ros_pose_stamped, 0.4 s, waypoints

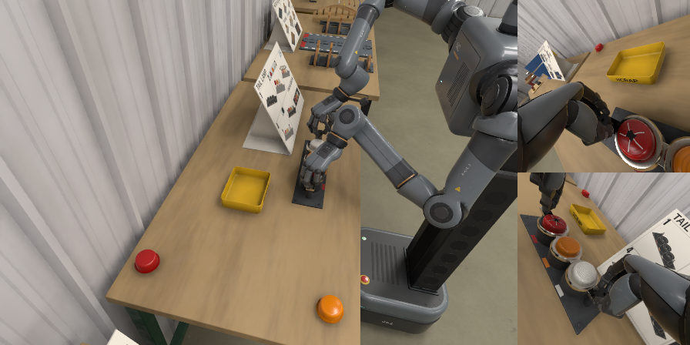R 469 -49 83, 0 1 -100, 88 47 0, 17, tips 19 29 123, 25 62 124, 6 64 125, -14 43 57. L 471 219 79, 0 1 -100, -58 -82 0, 18, tips 17 -30 123, 25 -64 124, 6 -64 124, -13 -40 62. Base. Camera 487 961 767, 15 -72 -68, -97 -23 3
right_pose: {position: {x: 0.4688, y: -0.0490, z: 0.0832}, orientation: {x: -0.514, y: -0.858, z: -0.003, w: 0.003}}
right_gripper: {position: 0.0171}
right_thumb: {thumb_x: 0.0186, thumb_y: 0.0292, thumb_z: 0.1230}
right_index: {index_x: 0.0249, index_y: 0.0621, index_z: 0.1240}
right_middle: {middle_x: 0.0056, middle_y: 0.0635, middle_z: 0.1249}
right_ring: {ring_x: -0.0136, ring_y: 0.0430, ring_z: 0.0566}
left_pose: {position: {x: 0.4709, y: 0.2193, z: 0.0786}, orientation: {x: -0.953, y: 0.304, z: 0.001, w: 0.002}}
left_gripper: {position: 0.0179}
left_thumb: {thumb_x: 0.0169, thumb_y: -0.0295, thumb_z: 0.1232}
left_index: {index_x: 0.0250, index_y: -0.0636, index_z: 0.1242}
left_middle: {middle_x: 0.0056, middle_y: -0.0641, middle_z: 0.1240}
left_ring: {ring_x: -0.0132, ring_y: -0.0403, ring_z: 0.0621}
base: {forward: 0.0000, left: 0.0000, turn_left: 0.000}

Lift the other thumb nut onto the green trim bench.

right_pose: {position: {x: 0.4678, y: -0.0495, z: 0.0829}, orientation: {x: -0.514, y: -0.858, z: -0.003, w: 0.003}}
right_gripper: {position: 0.0025}
right_thumb: {thumb_x: 0.0190, thumb_y: 0.0399, thumb_z: 0.1201}
right_index: {index_x: 0.0249, index_y: 0.0580, index_z: 0.1229}
right_middle: {middle_x: 0.0056, middle_y: 0.0538, middle_z: 0.1210}
right_ring: {ring_x: -0.0135, ring_y: 0.0431, ring_z: 0.0566}
left_pose: {position: {x: 0.4710, y: 0.2193, z: 0.0805}, orientation: {x: -0.953, y: 0.303, z: 0.001, w: 0.003}}
left_gripper: {position: 0.0029}
left_thumb: {thumb_x: 0.0179, thumb_y: -0.0411, thumb_z: 0.1202}
left_index: {index_x: 0.0240, index_y: -0.0569, index_z: 0.1224}
left_middle: {middle_x: 0.0056, middle_y: -0.0592, middle_z: 0.1217}
left_ring: {ring_x: -0.0133, ring_y: -0.0413, ring_z: 0.0577}
base: {forward: -0.0001, left: 0.0000, turn_left: 0.000}
